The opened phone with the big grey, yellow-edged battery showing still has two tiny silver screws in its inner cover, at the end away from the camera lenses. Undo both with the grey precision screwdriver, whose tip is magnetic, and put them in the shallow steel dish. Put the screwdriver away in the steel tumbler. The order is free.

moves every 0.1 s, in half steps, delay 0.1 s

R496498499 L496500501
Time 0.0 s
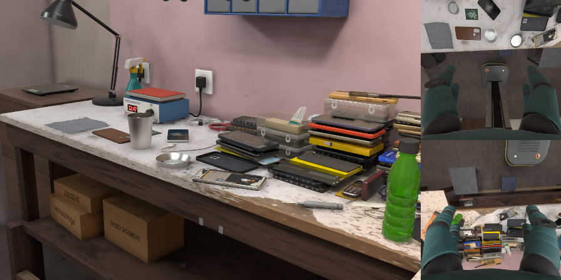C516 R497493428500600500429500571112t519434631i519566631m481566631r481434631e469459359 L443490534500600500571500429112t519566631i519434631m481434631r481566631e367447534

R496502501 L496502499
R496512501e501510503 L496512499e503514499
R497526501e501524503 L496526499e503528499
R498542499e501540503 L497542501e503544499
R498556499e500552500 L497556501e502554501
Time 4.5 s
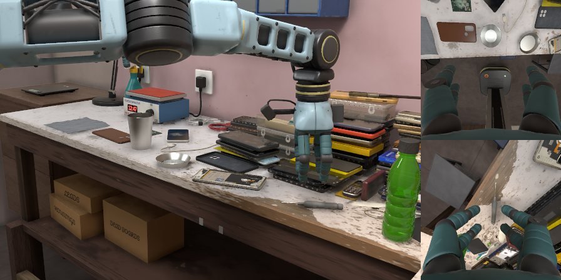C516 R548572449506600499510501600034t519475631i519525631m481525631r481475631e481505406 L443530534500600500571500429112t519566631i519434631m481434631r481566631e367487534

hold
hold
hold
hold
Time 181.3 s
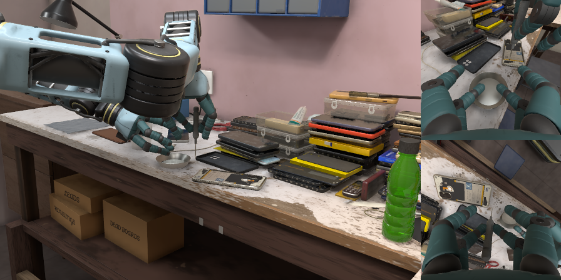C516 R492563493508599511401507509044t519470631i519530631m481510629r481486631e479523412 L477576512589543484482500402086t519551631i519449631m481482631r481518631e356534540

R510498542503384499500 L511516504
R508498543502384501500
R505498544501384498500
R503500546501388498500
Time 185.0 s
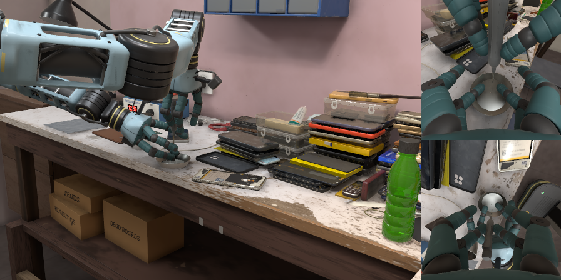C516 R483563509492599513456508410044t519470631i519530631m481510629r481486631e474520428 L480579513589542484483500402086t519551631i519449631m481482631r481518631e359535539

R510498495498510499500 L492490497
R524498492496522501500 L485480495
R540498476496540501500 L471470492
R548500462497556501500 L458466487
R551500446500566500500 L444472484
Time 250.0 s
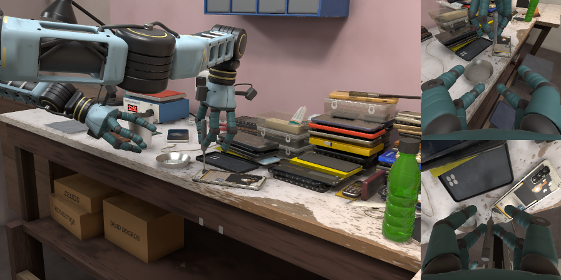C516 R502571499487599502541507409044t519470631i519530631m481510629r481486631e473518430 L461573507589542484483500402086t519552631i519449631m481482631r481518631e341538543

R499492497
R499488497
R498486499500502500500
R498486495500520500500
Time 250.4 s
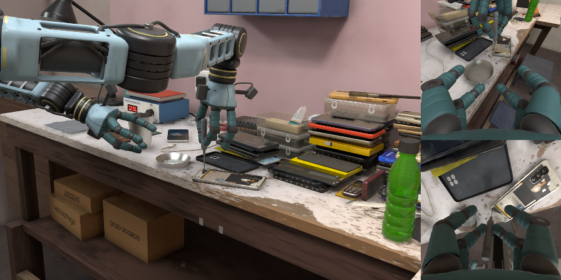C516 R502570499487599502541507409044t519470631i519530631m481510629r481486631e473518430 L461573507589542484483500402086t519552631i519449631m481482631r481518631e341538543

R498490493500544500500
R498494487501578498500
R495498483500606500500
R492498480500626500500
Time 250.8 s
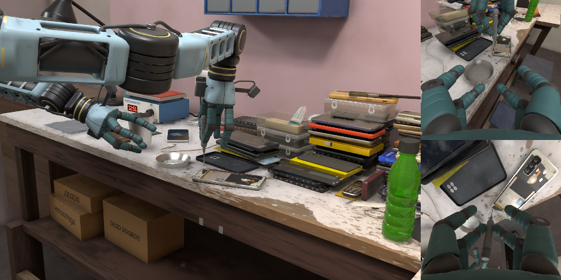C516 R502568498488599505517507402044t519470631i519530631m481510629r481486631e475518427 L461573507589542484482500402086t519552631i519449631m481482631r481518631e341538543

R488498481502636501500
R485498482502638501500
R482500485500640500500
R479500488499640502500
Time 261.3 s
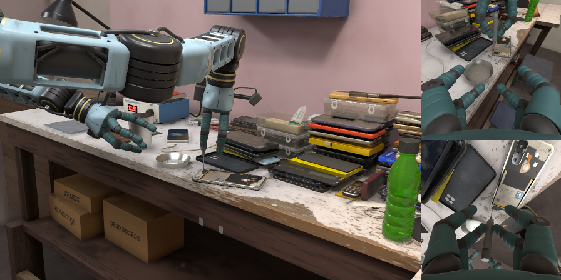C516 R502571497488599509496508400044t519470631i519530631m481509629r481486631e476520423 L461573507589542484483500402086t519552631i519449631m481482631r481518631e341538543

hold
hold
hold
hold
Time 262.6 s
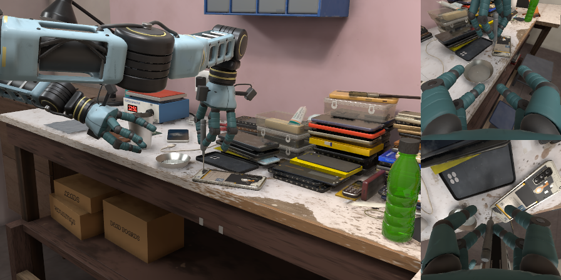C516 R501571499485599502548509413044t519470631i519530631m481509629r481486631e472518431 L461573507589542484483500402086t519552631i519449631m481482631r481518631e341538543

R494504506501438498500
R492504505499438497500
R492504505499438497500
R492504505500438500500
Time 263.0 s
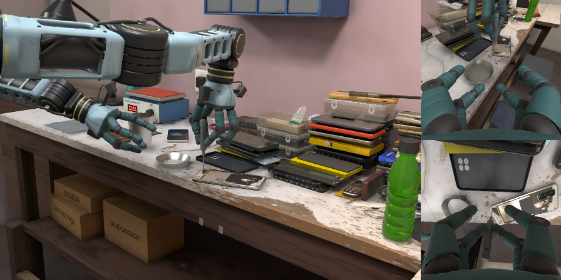C516 R500571501486599497574508433044t519470631i519530631m481509629r481486631e470516436 L461573507589542484483500402086t519552631i519449631m481482631r481518631e341538543

R490504505500440500500
R490504503500440500500
R490504503501440498500
R489504502501438498500
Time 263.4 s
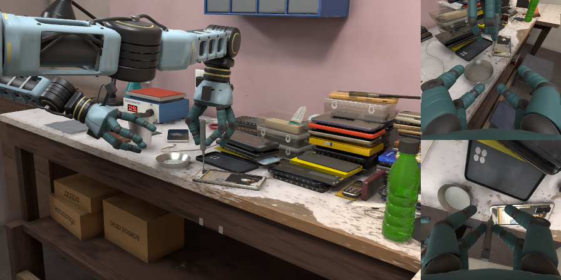C516 R499571502488599492592508461044t519470631i519530631m481509628r481486631e467516440 L461573507589542484483500402086t519552631i519449631m481482631r481518631e341538543

R489504502501438498500
R487504500500438500500
R488504498500438500500
R488504498502440501500
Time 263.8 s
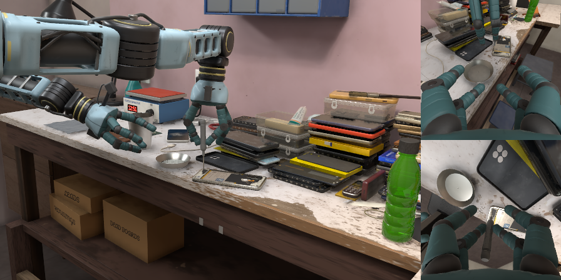C516 R498571502492599489599508492044t519470631i519530631m481509628r481486631e466515441 L461573507589542484483500402086t519552631i519449631m481482631r481518631e341538543

R489504496502440501500
R489504496502440501500
R489504496500438500500
R489504494500438500500
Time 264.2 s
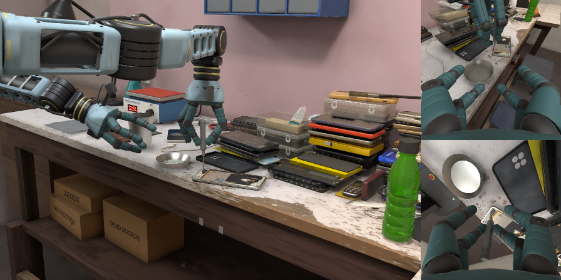C516 R496571502495599487597508524044t519470631i519530631m481509628r481486631e468515439 L461573507589542484482500402086t519552631i519449631m481482631r481518631e341538543

R489504494500436500500
R489504494500436500500
R490504492500434500500
R490504492500434500500
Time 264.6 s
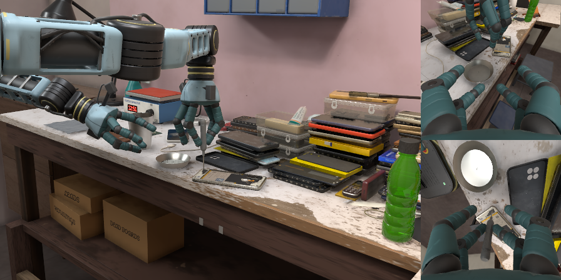C516 R495571502500599486586507551044t519470631i519530631m481509629r481486631e469515437 L461573507589542484483500402086t519552631i519449631m481482631r481518631e341538543

R489504490500432500500
R491504488502430501500
R491504488501428503500
R494504487499434502500
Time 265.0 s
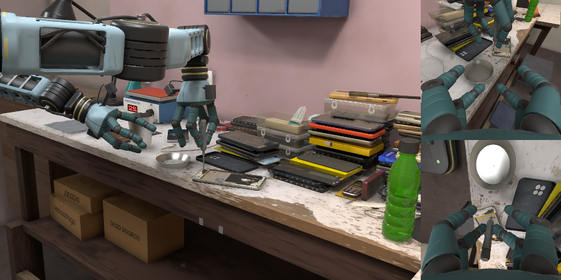C516 R493571501506599487559507581044t519470631i519530631m481509629r481486631e471515433 L461573507589542484482500402086t519552631i519449631m481482631r481518631e341538543

R493504489499444502500
R495504492500462500500
hold
R499504497
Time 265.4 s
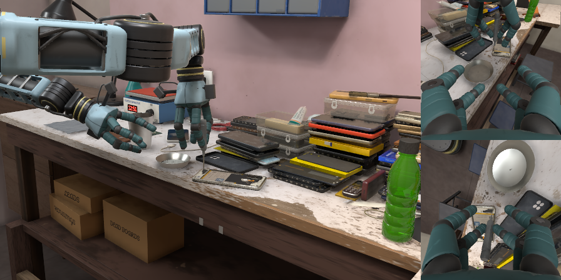C516 R493571499509599489531507595044t519470631i519530631m481509628r481486631e473515430 L461573507589542484482500402086t519552631i519449631m481482631r481518631e341538543

hold
hold
hold
R499498497
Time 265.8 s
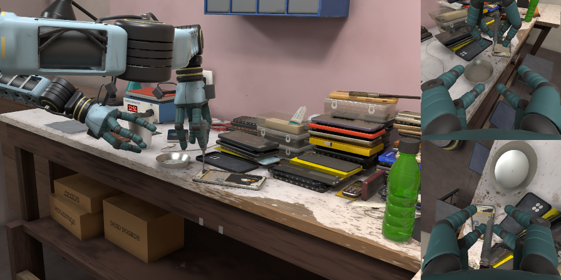C516 R493571499510599490527507596044t519470631i519530631m481509629r481486631e474515429 L461573507589542484483500402086t519552631i519449631m481482631r481518631e341538543

R499492497
R499488497
R500486500499504502500
R501486503500522500500
R504488508500550500500
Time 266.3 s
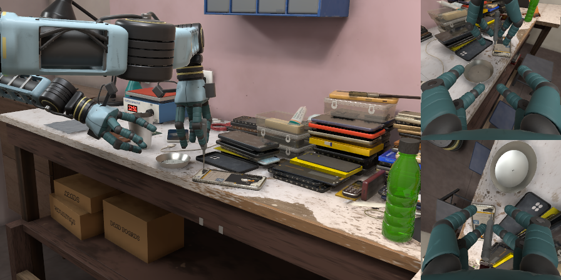C516 R493570499509599489527508596044t519470631i519530631m481510629r481486631e474515429 L461573507589542484483500402086t519552631i519449631m481482631r481518631e341538543

R508492513500586500500
R514496516500618500500
R516498514500640500500
R519500511500650500500
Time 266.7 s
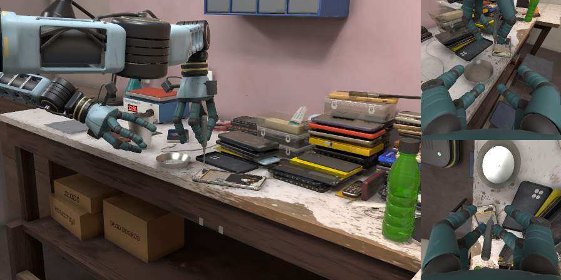C516 R494568501504599487560508580044t519470631i519530631m481510629r481486631e471514434 L461573507589542484483500402086t519552631i519449631m481482631r481518631e341538543

R521500507500652500500
R523500502501654498500
R522500497501654498500
R522500491501654498500
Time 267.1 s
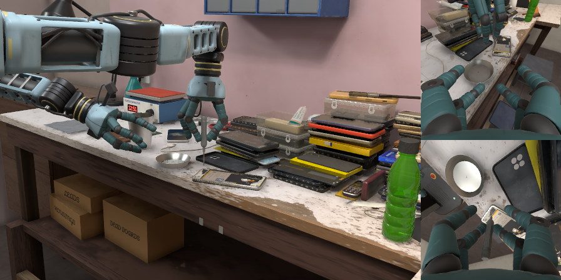C516 R497568503493599487599509511044t519470631i519530631m481510629r481486631e466514441 L461573507589542484483500402086t519552631i519449631m481482631r481518631e341538543

R520500486500654500500
R518500481500654500500
R512500479500654500500
R509500476500654500500
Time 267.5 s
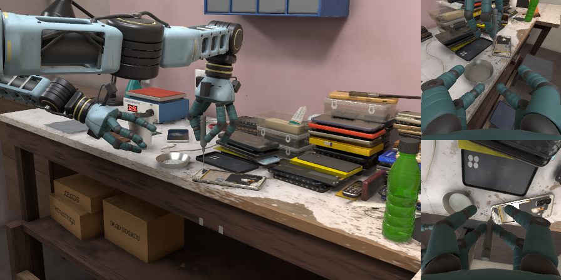C516 R500569502486599497575508434044t519470631i519530631m481510629r481486631e469515437 L461573507589542484483500402086t519552631i519449631m481482631r481518631e341538543

R502498475500654500500
R497498473502654501500
R490498475501654503500
R485498476501654503500
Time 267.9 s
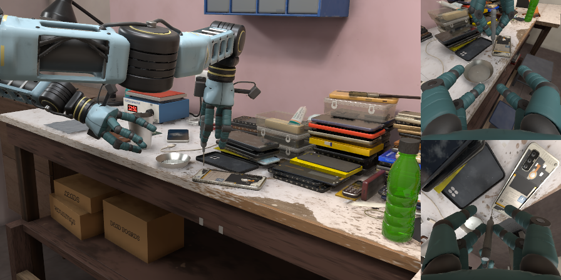C516 R502569499489599508503508400044t519470631i519530631m481510629r481486631e476517424 L461573507589542484482500402086t519552631i519449631m481482631r481518631e341538543

R481500481501654503500
R478500484501654503500
R474500489501656503500e504518476
R472500494501656503500e501514492
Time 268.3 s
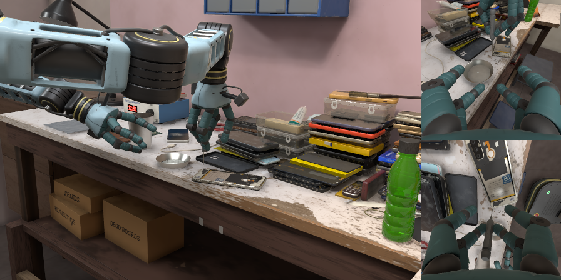C516 R500569495498599514429509431044t519470631i519530631m481510629r481486631e479519414 L461573507589542484482500402086t519552631i519449631m481482631r481518631e341538543

R470498500499656502500
R471500504499654502500
R471500511499654502500
R476500515500654500500
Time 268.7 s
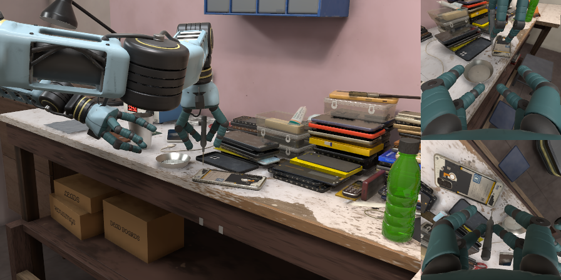C516 R496569495509599512401508506044t519470631i519530631m481510629r481486631e479521413 L461573507589542484483500402086t519552631i519449631m481482631r481518631e341538543

R478498520500654500500
R482498521500652500500
R486498521500632500500
R491498518500606500500
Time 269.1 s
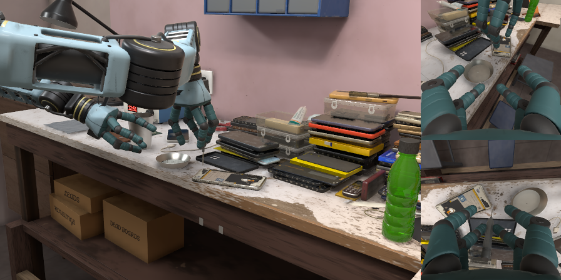C516 R493569497514599503430508570044t519470631i519530631m481510629r481486631e477522421 L461573507589542484483500402086t519552631i519449631m481482631r481518631e341539543

R494500511501568498500
R496500505
hold
R498500499
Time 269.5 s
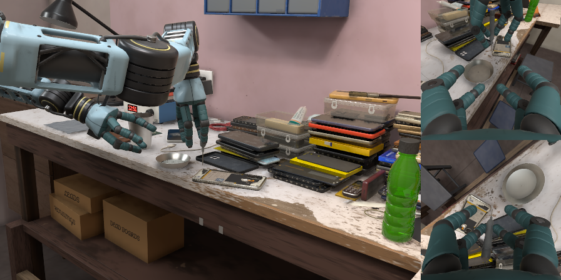C516 R492569500513599495477508597044t519470631i519530631m481510629r481486631e474522427 L461573507589542484483500402086t519552631i519449631m481482631r481518631e341539543

hold
hold
R501500492502500501500
R502498484
R503500480
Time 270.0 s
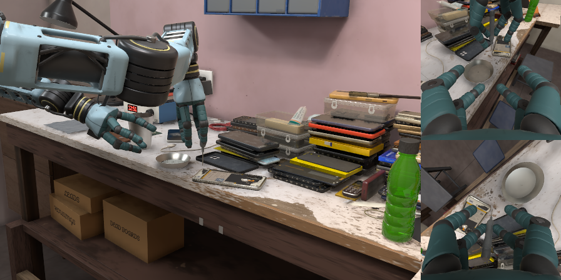C516 R492569500514599495481508598044t519470631i519530631m481510629r481486631e474522427 L461573507589542484483500402086t519552631i519449631m481482631r481518631e341539543

R502500482499500502500
hold
R500502494
hold
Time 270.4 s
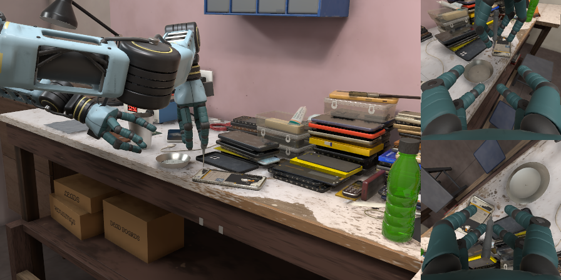C516 R492569497513599495481507598044t519470631i519530631m481510629r481486631e475523424 L461573507589542484482500402086t519552631i519449631m481482631r481518631e341538543

R499502497
R498504499
R498506499
hold
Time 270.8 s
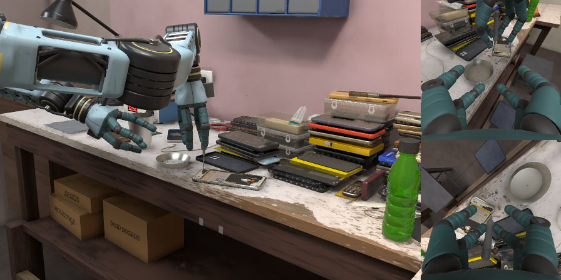C516 R492570497512599495481508598044t519470631i519530631m481510629r481486631e475523424 L461573507589542484483500402086t519552631i519449631m481482631r481518631e341539543

hold
R498504499
R499504497500498500500
R499504496500488500500
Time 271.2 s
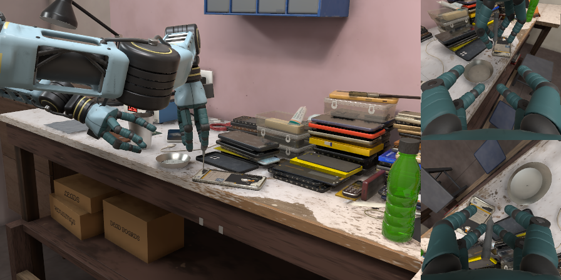C516 R492570497513599495481508598044t519470631i519530631m481510629r481486631e475523424 L461573507589542484483500402086t519552631i519449631m481482631r481518631e341539543

R498504493500474500500
R502504490500450500500
R503504486500428500500
R505504485500410500500
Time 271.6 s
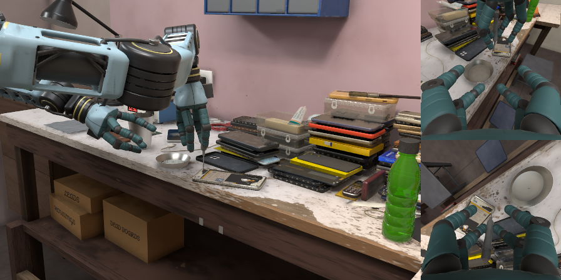C516 R492570497513599496473508596044t519470631i519530631m481509629r481486631e476523423 L461573507589542484483500402086t519552631i519449631m481482631r481518631e341539543

R506504483500402500500
R508504484500400500500
R510504484499400502500
R511504487499400502500
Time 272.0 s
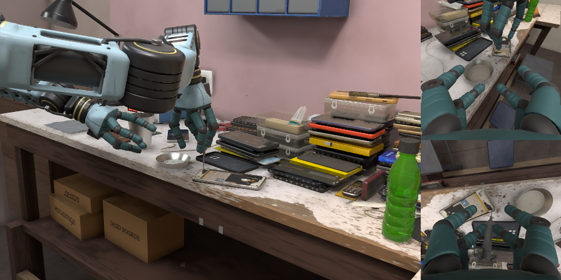C516 R494570495514599504429508570044t519470631i519530631m481509629r481486631e478523417 L461573507589542484482500402086t519552631i519449631m481482631r481518631e341538543

R513504488500400500500
R513504492500400500500
R515504493500400500500
R516502497500400500500
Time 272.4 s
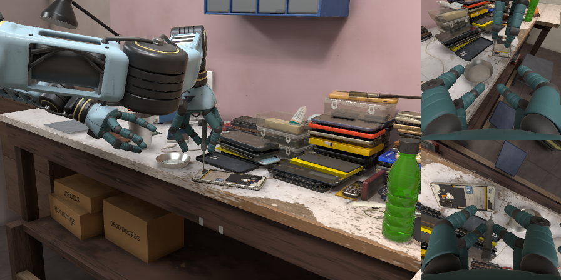C516 R496571493510599510403508524044t519470631i519530631m481510629r481486631e479523412 L461573507589542484482500402086t519552631i519449631m481482631r481518631e341538543

R516502497500400500500
R517502500500400500500
R516502502500400500500
R515502505501400498500
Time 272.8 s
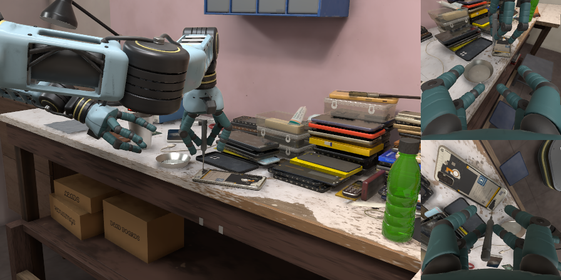C516 R498571493504599514404507472044t519470631i519530631m481509629r481486631e479522411 L461573507589542484483500402086t519552631i519449631m481482631r481518631e341538543

R514502507501400498500
R511502510501402498500
R511502510501402498500
R509502512501404498500
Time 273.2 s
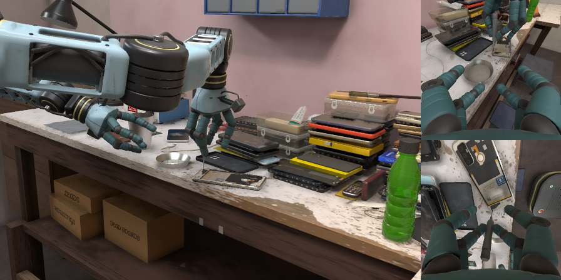C516 R500571494496599514432508427044t519470631i519530631m481509629r481486631e479521413 L461573507589542484483500402086t519552631i519449631m481482631r481518631e341539543

R506502513501406498500
R504502512501410498500
R502502513501414498500
R500502513501418498500
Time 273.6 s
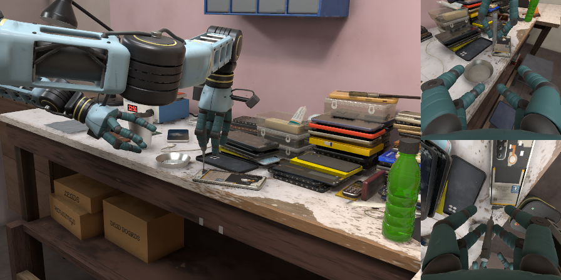C516 R502571496490599511476508403044t519470631i519530631m481509629r481486631e477520419 L461573507589542484483500402086t519552631i519449631m481482631r481518631e341539543

R500502513501420498500
R498502512499422497500
R498500512499424497500
R496502511501426498500
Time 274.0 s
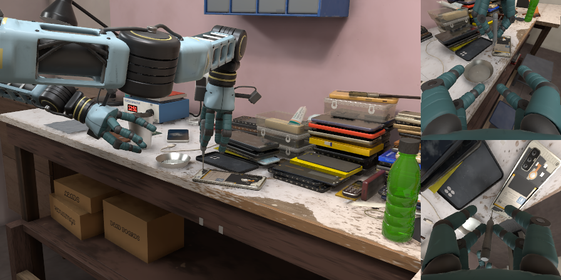C516 R502571498487599506519509402044t519470631i519530631m481509629r481486631e475519426 L461573507589542484483500402086t519552631i519449631m481482631r481518631e341539543

R494502511500428500500
R493502508500430500500
R493502508501432498500
R491502507501434498500
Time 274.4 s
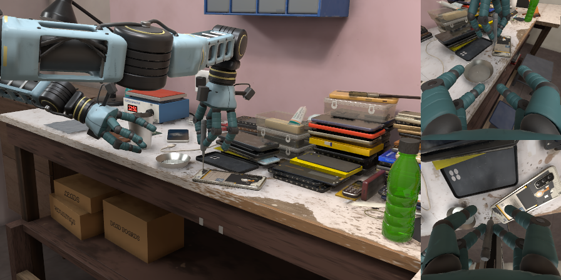C516 R501571500485599501555509417044t519470631i519530631m481509629r481486631e472517433 L461573507589542484483500402086t519552631i519449631m481482631r481518631e341539543

R491502507501434498500
R489502507500436500500
R490502505500436500500
R490500505500436500500
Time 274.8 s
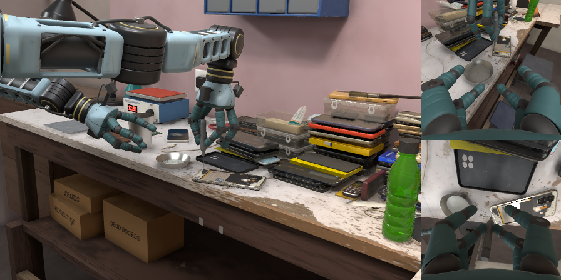C516 R500571501486599496578508437044t519470631i519530631m481509629r481486631e469516437 L461573507589542484483500402086t519552631i519449631m481482631r481518631e341539543

R489500502501434498500
R489500502501434498500
R487502502501436498500
R487502502500436500500
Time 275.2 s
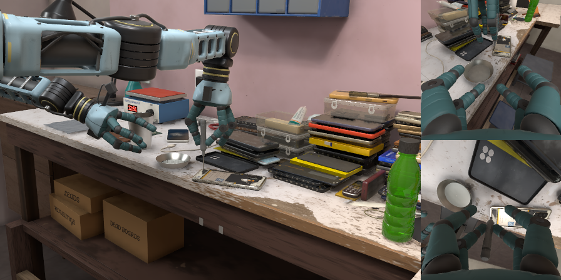C516 R499571502489599491596508472044t519470631i519530631m481509629r481486631e467515440 L461573507589542484483500402086t519552631i519449631m481482631r481518631e341539543

R487502500500436500500
R487502500500434500500
R488500498500434500500
R486500497500436500500
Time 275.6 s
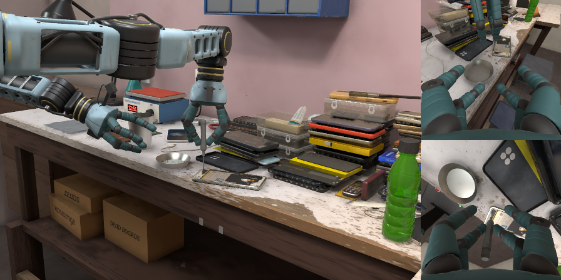C516 R498571502492599488600508501044t519470631i519530631m481509629r481486631e467515440 L461573507589542484483500402086t519552631i519449631m481482631r481518631e341539543

R487500495502436501500
R488502493502434501500
R488502493502434501500
R488502493500432500500
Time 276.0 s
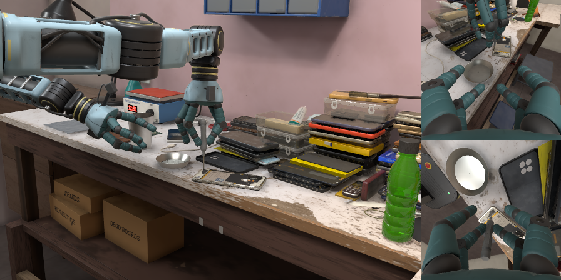C516 R496571502497599486592508539044t519470631i519530631m481509629r481486631e468515438 L461573507589542484482500402086t519552631i519449631m481482631r481518631e341539543

R488502491500432500500
R488502491500430500500
R489500490500428500500
R490500488500424500500
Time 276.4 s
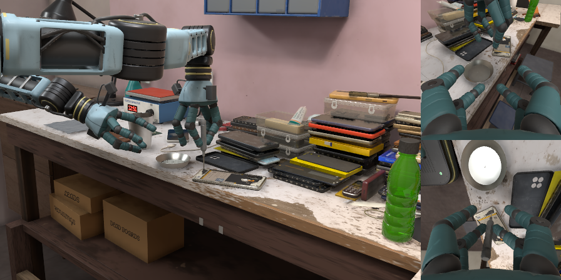C516 R494571501503599486572508569044t519470631i519530631m481509629r481486631e470515435 L461573507589542484483500402086t519552631i519449631m481482631r481518631e341538543

R491500488500426500500
R493502489500436500500
R495502492500452500500
R496500494499470502500
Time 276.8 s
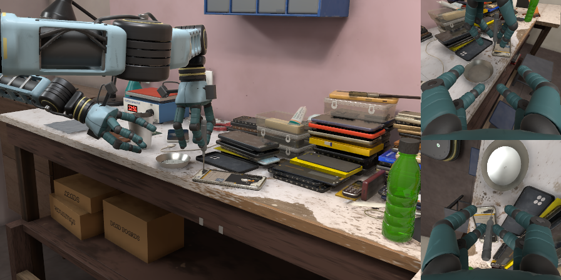C516 R493571500508599488540508592044t519470631i519530631m481509629r481486631e473515431 L461573507589542484482500402086t519552631i519449631m481482631r481518631e341538543

hold
hold
R499502497502498501500
hold
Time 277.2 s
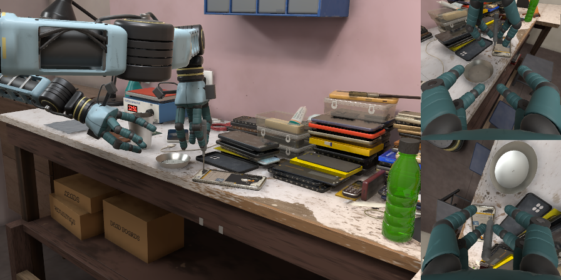C516 R493571499509599489527508596044t519470631i519530631m481509629r481486631e474515430 L461573507589542484483500402086t519552631i519449631m481482631r481518631e341538543

hold
hold
R500496500
R500492500
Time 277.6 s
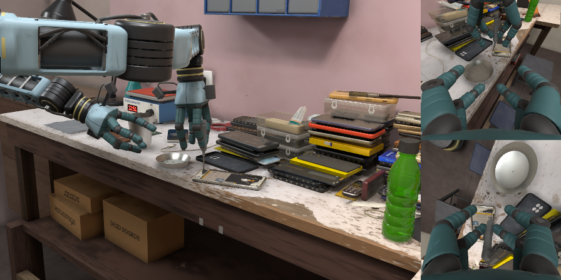C516 R493571499509599490527507596044t519470631i519530631m481509629r481486631e474515429 L461573507589542484483500402086t519552631i519449631m481482631r481518631e341538543

R500488500
R500484500500504500500
R501486503500524500500
R502488507500550500500
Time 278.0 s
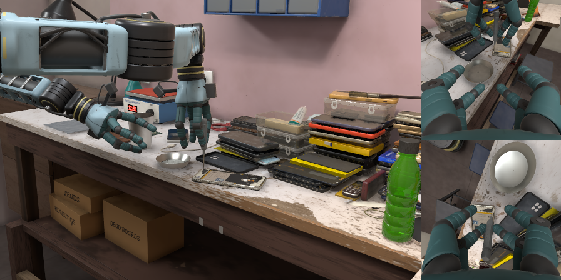C516 R493570499509599490527508596044t519470631i519530631m481510629r481486631e474514429 L461573507589542484483500402086t519552631i519449631m481482631r481518631e341539543

R506494513500588500500
R512496515500618500500
R516498514500640500500
R521500512500648500500
